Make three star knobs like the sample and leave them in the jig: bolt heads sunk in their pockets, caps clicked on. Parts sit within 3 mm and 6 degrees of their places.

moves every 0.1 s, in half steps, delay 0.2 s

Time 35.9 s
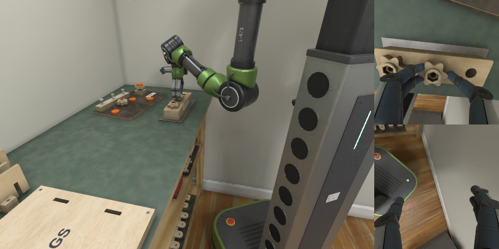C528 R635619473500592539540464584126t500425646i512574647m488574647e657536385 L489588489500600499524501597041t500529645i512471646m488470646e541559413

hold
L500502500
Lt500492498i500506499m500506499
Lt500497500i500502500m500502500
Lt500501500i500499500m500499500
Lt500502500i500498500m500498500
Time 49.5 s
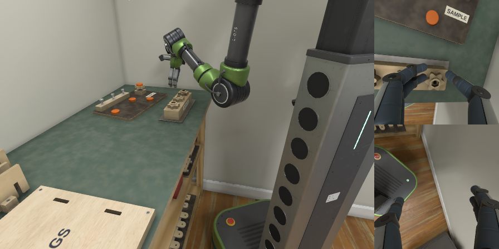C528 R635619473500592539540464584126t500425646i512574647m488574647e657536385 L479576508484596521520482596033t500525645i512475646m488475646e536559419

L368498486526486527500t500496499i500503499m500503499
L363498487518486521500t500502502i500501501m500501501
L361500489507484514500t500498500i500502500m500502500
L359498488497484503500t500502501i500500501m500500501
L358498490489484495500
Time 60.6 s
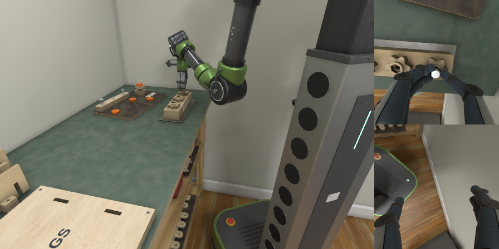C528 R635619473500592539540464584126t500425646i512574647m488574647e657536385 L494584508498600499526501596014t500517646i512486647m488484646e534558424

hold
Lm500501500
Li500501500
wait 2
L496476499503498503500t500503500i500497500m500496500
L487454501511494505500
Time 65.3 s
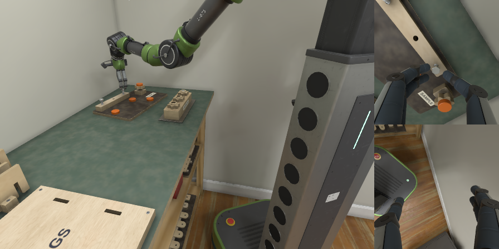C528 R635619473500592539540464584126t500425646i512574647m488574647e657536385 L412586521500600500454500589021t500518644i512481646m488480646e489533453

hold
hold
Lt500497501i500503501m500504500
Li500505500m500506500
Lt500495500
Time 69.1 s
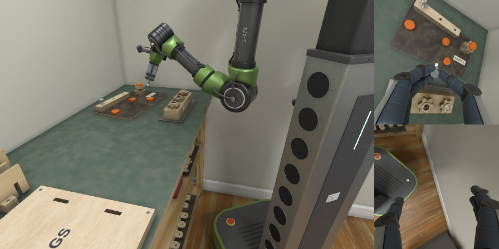C528 R635619473500592539540464584126t500425646i512574647m488574647e657536385 L462563484468590529510473596005t500511645i512489647m488489647e543559412

L584512436463520466500
L577522439463520466500
L561538451468516470500
L543550465473512475500
L526542480483508484500
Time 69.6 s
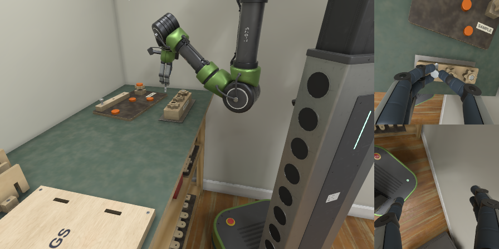C528 R635619473500592539540464584126t500425646i512574647m488574647e657536385 L478565472488599512521491597005t500511645i512489647m488489647e543559412

L513526491490504489500
hold
L502504499
hold
hold
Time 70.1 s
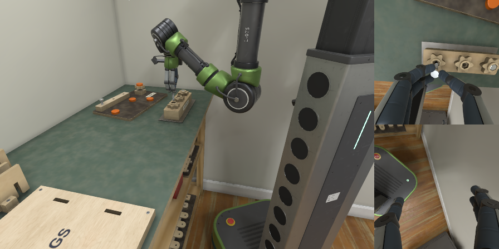C528 R635619473500592539540464584126t500425646i512574647m488574647e657536385 L484572467500600500526500597005t500511645i512489647m488489647e544559412

hold
hold
L500500500
L498500501
hold
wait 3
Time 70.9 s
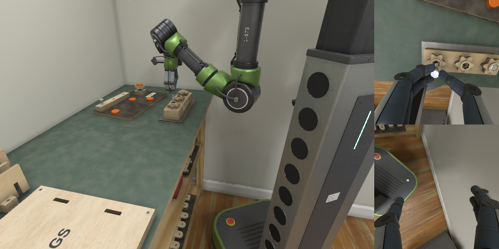C528 R635619473500592539540464584126t500425646i512574647m488574647e657536385 L483572467500600500526500597005t500511645i512489647m488489647e543559412

L502502500498500501500
L503506503493498504500
L505510503488496507500
L507512504488496505500
L506514501
L504514501
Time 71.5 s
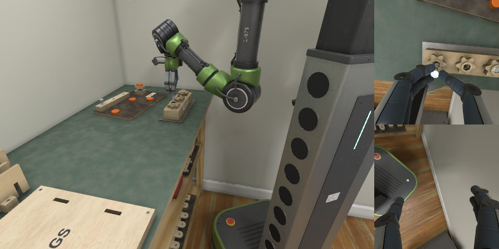C528 R635619473500592539540464584126t500425646i512574647m488574647e657536385 L484573467498600496525504597005t500511645i512489647m488489647e543559412

L500516500
L500516500500500502500
L500516500
L502514500t500487495i500513494m500515494
L502514500
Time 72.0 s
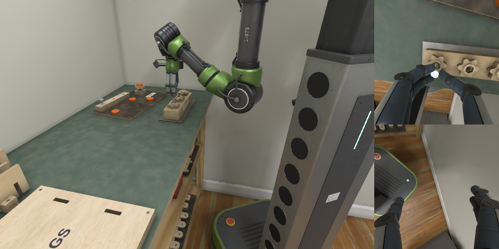C528 R635619473500592539540464584126t500425646i512574647m488574647e657536385 L484577468497600494524507597005t500511645i512489647m488489647e545559411

L502514500
L500514500
L500514498
L500514498
L500516498
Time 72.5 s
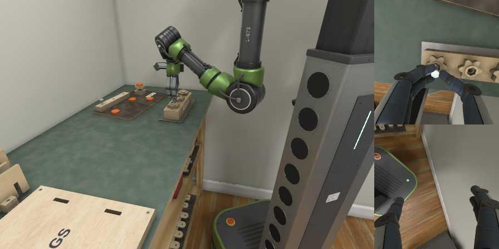C528 R635619473500592539540464584126t500425646i512574647m488574647e657536385 L484580468496600494524507597005t500512645i512490646m488490647e546559410

L500516500
L500516500
L502514500t500488495i500510496m500511495
L502510500t500496498i500504498m500504498
Lt500501500i500499500m500499500
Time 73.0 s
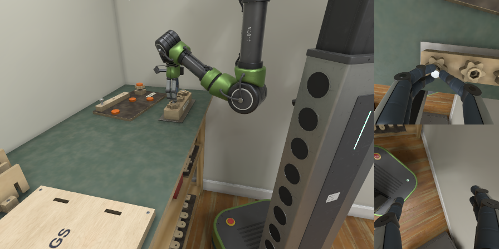C528 R635619473500592539540464584126t500425646i512574647m488574647e657536385 L484583468496600494524507597006t500512645i512490646m488490647e547559409

Lt500502500i500498500m500498500
Lt500503500i500497500m500497500
Lt500504500i500496500m500496500
Lt500506500i500493500m500493500
Li500492500m500493500
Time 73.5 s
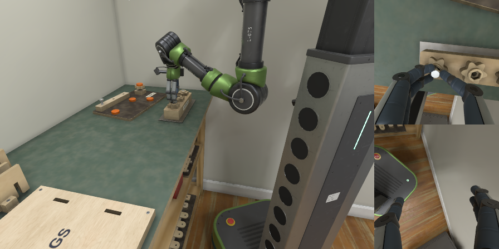C528 R635619473500592539540464584126t500425646i512574647m488574647e657536385 L484584468496600494524507597011t500515645i512487646m488487647e548559409

Lt500503500i500495500m500496500
Li500499500
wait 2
L494474501503496503500t500503500i500497500m500497500
L485452501508494508500
L460440505517488516500
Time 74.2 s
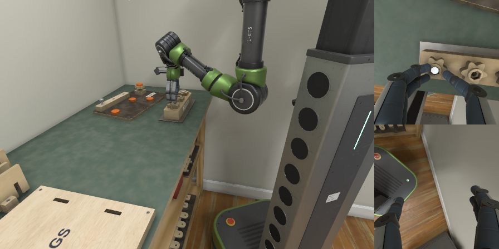C528 R635619473500592539540464584126t500425646i512574647m488574647e657536385 L484583468496600494524507597023t500521646i512481646m488480647e548559409

L436448509523484524500
L417464513528478528500
L405478516530476530500
L399490516532472530500
L393496517530470530500
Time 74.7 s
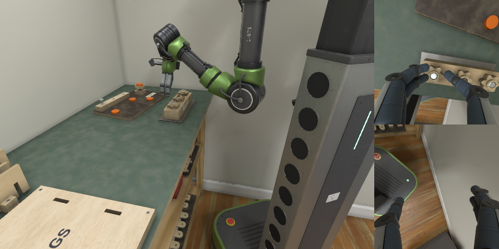C528 R635619473500592539540464584126t500425646i512574647m488574647e657536385 L476575469486599504516499599029t500523646i512478646m488477647e546559410

L384500519529466526500
L375500521528464521500
L367500523525462514500
L360500525521460505500
L358498527516458494500
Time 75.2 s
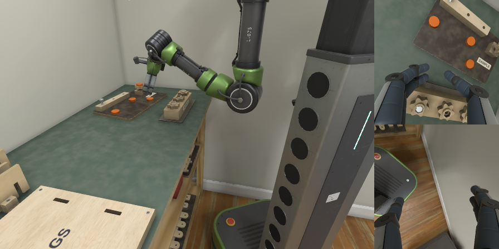C528 R635619473500592539540464584126t500425646i512574647m488574647e657536385 L454574473467593518497480598029t500523646i512478646m488477647e544559412

L358498527510458484500
L361498528504460474500
L368498527497462468500
L374500525492466465500
L383504523489470462500
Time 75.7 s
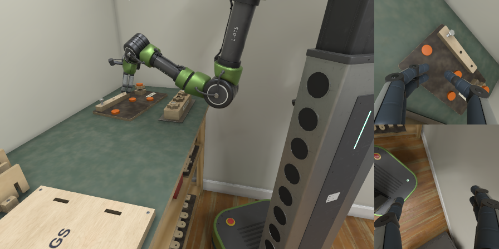C528 R635619473500592539540464584126t500425646i512574647m488574647e657536385 L424574479468593517467472590029t500523646i512478646m488477647e519556423

L390514520487472462500
L399526518485474461500
L422540516485478468500
L446550509488484474500
L474542506494490484500
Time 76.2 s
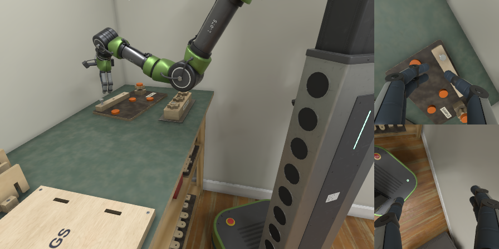C528 R635619473500592539540464584126t500425646i512574647m488574647e657536385 L402577483491599504445491583029t500523646i512478646m488477647e492543434

L489524502
hold
hold
hold
hold
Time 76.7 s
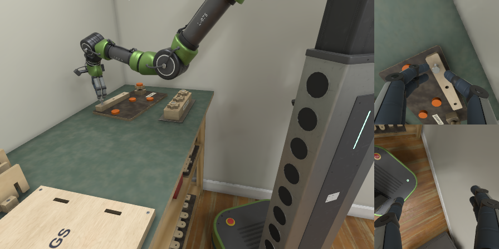C528 R635619473500592539540464584126t500425646i512574647m488574647e657536385 L397584484501600500439500580029t500523646i512478646m488477647e486538436

hold
hold
L504496499
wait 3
L504508499t500498500i500503500m500503500
L504518501t500495499m500504499
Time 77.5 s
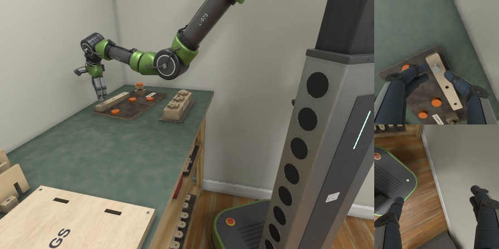C528 R635619473500592539540464584126t500425646i512574647m488574647e657536385 L397584484500600500439500579029t500523646i512478646m488477647e486539436

L504526501t500498500m500503500
L504526501t500495498i500503499m500505498
L502520499t500501500i500500501m500499500
Lm500499500
Lt500502501i500499501
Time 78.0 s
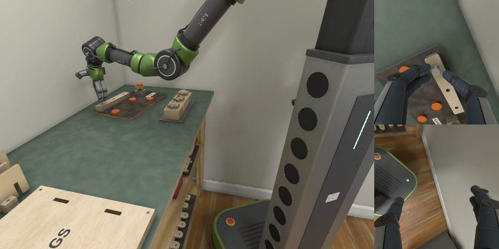C528 R635619473500592539540464584126t500425646i512574647m488574647e657536385 L397588484500600500439500579021t500519645i512481646m488482646e487539436

Lt500497501i500504500m500503501
Li500506499m500504500
Lt500495500i500506499m500505500
Lt500495500i500506500m500506500
Lt500494500i500505500m500505500
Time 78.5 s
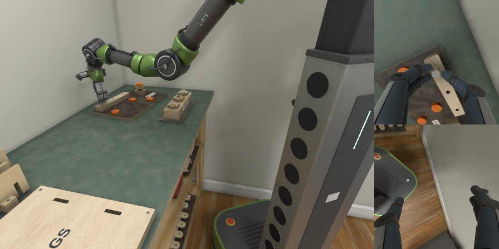C528 R635619473500592539540464584126t500425646i512574647m488574647e657536385 L397589484500600500439500580018t500518646i512484647m488483647e487539436

Lt500495500i500505500m500505500
Lt500500499i500505500m500501500
Lt500501499i500506499
Li500506499m500500499
L502498500i500504499m500502499
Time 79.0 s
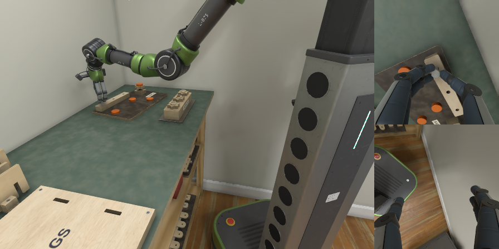C528 R635619473500592539540464584126t500425646i512574647m488574647e657536385 L397589484500600500439500579010t500515646i512489647m488487647e487539436

Lt500493498i500505498m500506498
Lt500486495i500509496m500510497
Lt500482492i500512494m500513495
Lt500486494i500511495m500510496
Lt500490496i500509496m500509497
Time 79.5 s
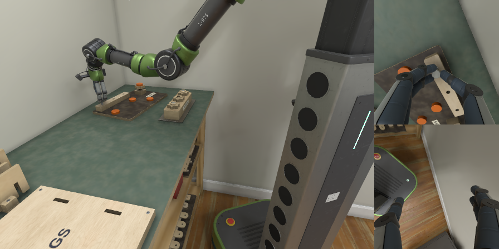C528 R635619473500592539540464584126t500425646i512574647m488574647e657536385 L397589484500600500439500579007t500514645i512492647m488489646e487539436

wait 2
L502474499m500509496
L504450499500500502500
L509424498504504509500
L519412498508508518500
L537414499512512528500
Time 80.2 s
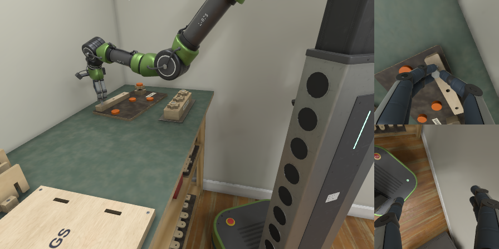C528 R635619473500592539540464584126t500425646i512574647m488574647e657536385 L397585484500600500439500580006t500513645i512492646m488489646e487539436

L556420497516516535500
L577434498518520537500t500489495i500510495m500510496
L589446499517522539500t500487495i500511495m500511496
L601458500517524539500t500485494i500513495m500513495
L609468500517526539500
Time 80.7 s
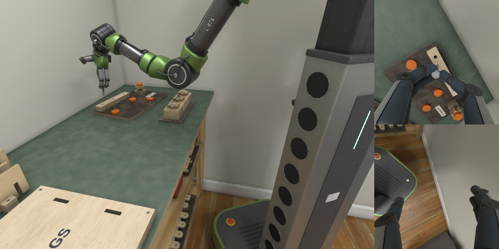C528 R635619473500592539540464584126t500425646i512574647m488574647e657536385 L404571484483598509447483583006t500513645i512492646m488489646e497547432

L619476500515530539500
L628482500512532536500t500486494i500513494
L635488502507536529500
L644492502501538521500
L645494505495540511500
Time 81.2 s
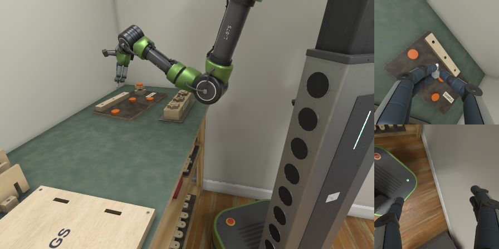C528 R635619473500592539540464584126t500425646i512574647m488574647e657536385 L426564485459588525473462589005t500513645i512492647m488489646e527558420

L645496505489540502500
L641498506482540491500
L632498506475538484500
L622498505473534477500
L614500505470530472500
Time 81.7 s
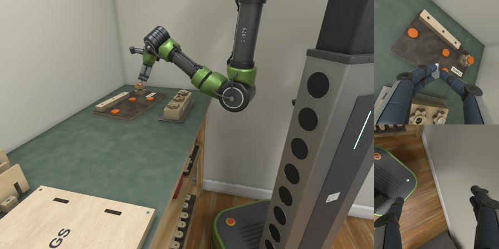C528 R635619473500592539540464584126t500425646i512574647m488574647e657536385 L452563486461586532497465594005t500513645i512492647m488489646e541559413

L606502505468528472500
L601506506466526469500
L598512505464524469500
L591522506464520471500
L573538504467518473500
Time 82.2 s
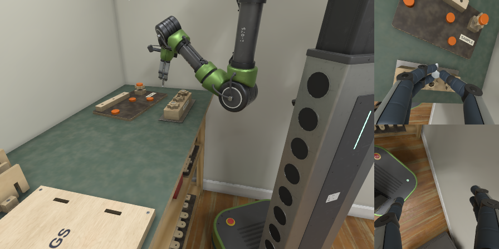C528 R635619473500592539540464584126t500425646i512574647m488574647e657536385 L475564487481596520514482597005t500513645i512492647m488489646e540559414

L550548504474514479500
L529542501
L515524499491504494500t500491496i500509496m500509496
L506510499
hold
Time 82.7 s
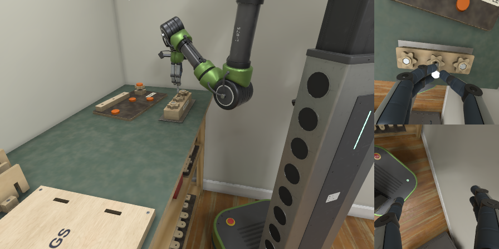C528 R635619473500592539540464584126t500425646i512574647m488574647e657536385 L488571488498600501523499597005t500513645i512492647m488489646e537559417

hold
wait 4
L498500500
hold
hold
hold
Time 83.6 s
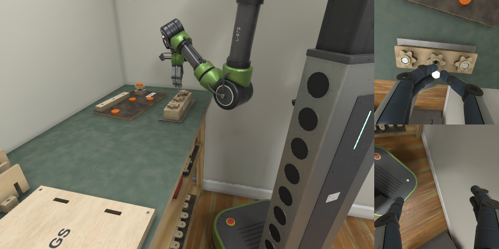C528 R635619473500592539540464584126t500425646i512574647m488574647e657536385 L489572488499600500524500597006t500514645i512492647m488489646e537559417

hold
L500500498
L502506499495498503500
L502510499493498504500
L502514500493498504500
L500514500
L500514500
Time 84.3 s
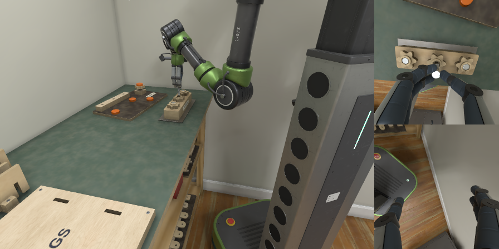C528 R635619473500592539540464584126t500425646i512574647m488574647e657536385 L489573488499600498523502597006t500514645i512492647m488489646e537559417

L500514500
L502514499
L502514499
L502514499
L500514500
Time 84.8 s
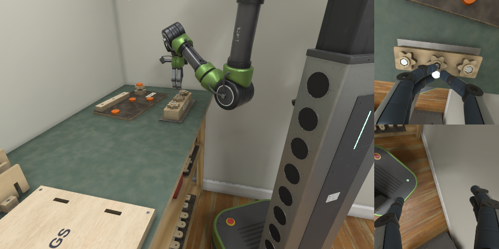C528 R635619473500592539540464584126t500425646i512574647m488574647e657536385 L489576488497600496523504597006t500514645i512492647m488489646e538559416

L500514500
L500514500
L500514498
L500514498
L500514498
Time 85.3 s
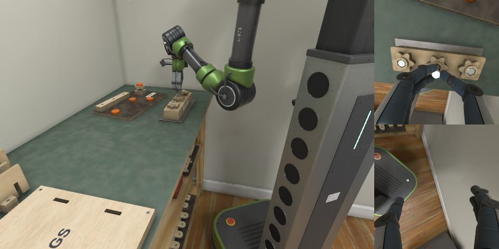C528 R635619473500592539540464584126t500425646i512574647m488574647e657536385 L489579488497600496523504597006t500514645i512492647m488489646e539559415

L500514500
L502514500
L502514500
L502512499t500495498i500504498m500504498
Lt500499500i500501500m500501500
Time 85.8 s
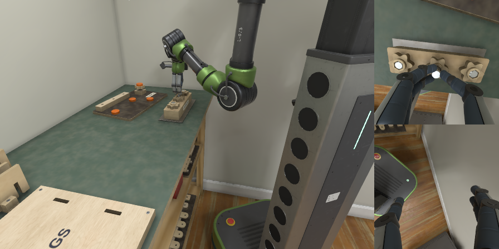C528 R635619473500592539540464584126t500425646i512574647m488574647e657536385 L489582488497600496523504597006t500514645i512492647m488489646e540559414

Lt500501500i500498500m500499500
L500500500t500503500i500497500m500497500
Lt500504500i500496500m500496500
Lt500506500i500490500m500493500
Lt500505500i500490500m500494500
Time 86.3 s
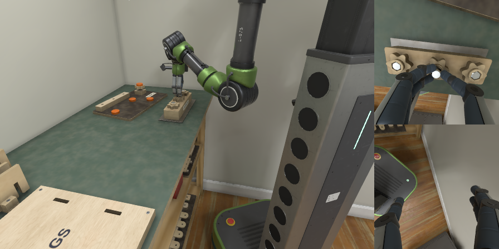C528 R635619473500592539540464584126t500425646i512574647m488574647e657536385 L489584488497600496523504597010t500516645i512490647m488488647e540559414

Lt500502500i500493500
Lt500499500
Lt500499500
hold
hold
L490476506503500503500t500509500i500492500m500492500
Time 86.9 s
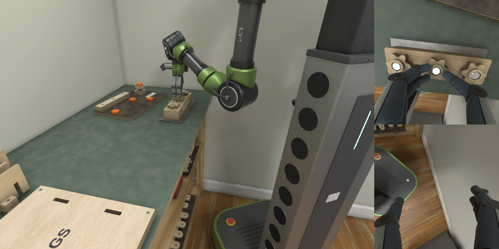C528 R635619473500592539540464584126t500425646i512574647m488574647e657536385 L489584488497600496523504597023t500520645i512480647m488481647e540559414

L476456515509498506500t500512500i500488500m500488500
L446452534519498513500t500511500
L417466554527496517500
L393482568527496517500
L382494576523496514500
L376506579513494507500
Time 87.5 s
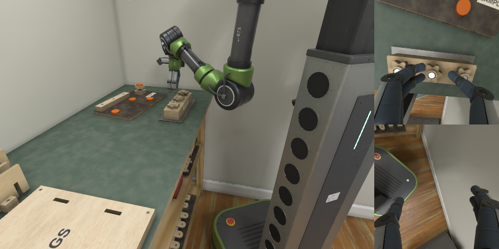C528 R635619473500592539540464584126t500425646i512574647m488574647e657536385 L480577494491599506521496598046t500532645i512469647m488469647e535559419

L378518579502494499500
L385542575490494489500
L401566566482496481500
L428582548480496479500
L458582529484498482500
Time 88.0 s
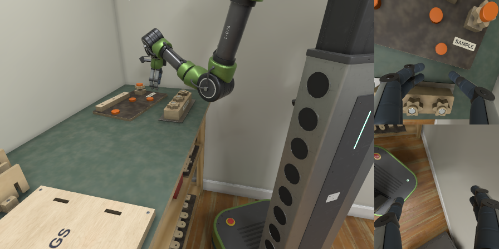C528 R635619473500592539540464584126t500425646i512574647m488574647e657536385 L459580507489599511518491598047t500533645i512469647m488469647e522556430

L481560512488498489500
hold
L500512500
hold
L502500499
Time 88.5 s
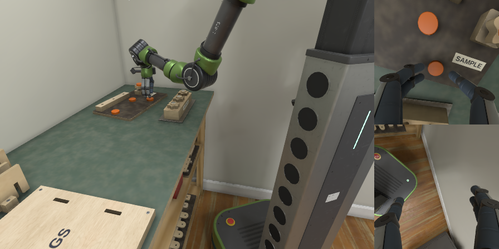C528 R635619473500592539540464584126t500425646i512574647m488574647e657536385 L449593514500600500516500599047t500533645i512469647m488469647e510550440

hold
hold
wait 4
L503508497t500498500i500503500m500502500
L505516497t500493499i500506499m500505499
L505524497t500497499i500503499m500502499
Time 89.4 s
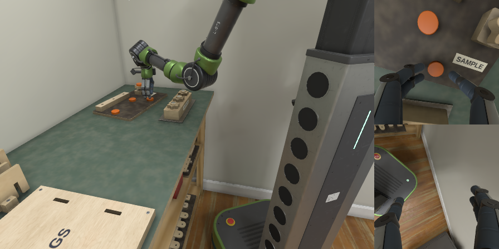C528 R635619473500592539540464584126t500425646i512574647m488574647e657536385 L449594514500600500516500599047t500533645i512469647m488469647e510550440

L502524499t500500501i500499500m500501500
L502518499t500503501m500499501
Lm500499501
Li500499500
Lt500495500i500505500m500504500
